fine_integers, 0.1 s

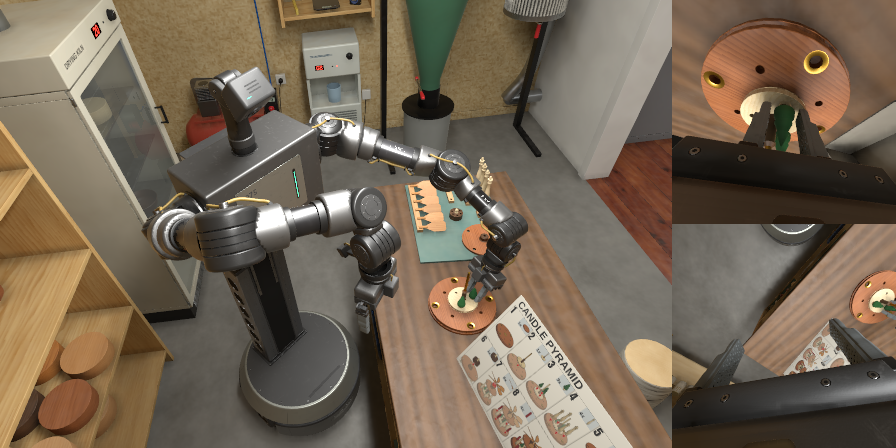R 520 -45 421, 0 0 -100, -26 97 0, 110. L 572 379 62, -12 -31 -94, 93 -36 0, 33. Base. Camera 867 -446 1219, -53 47 -71, 72 69 -8
52025,-4450,42123,4058,-31144,-5,11000,57189,37896,6202,24031,16550,-4158,3323,0,0,0

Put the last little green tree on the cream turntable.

52010,-4437,42134,4058,-31145,-3,11000,57354,38624,8976,23949,16649,-4148,3723,-1,0,2
